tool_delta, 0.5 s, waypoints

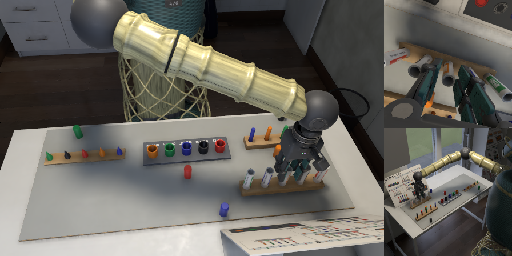R 275 686 447, 0 100 0, -99 0 -12, 33. Camera 781, 2 76 65, 100 -2 0

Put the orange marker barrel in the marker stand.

R499500487500500500476
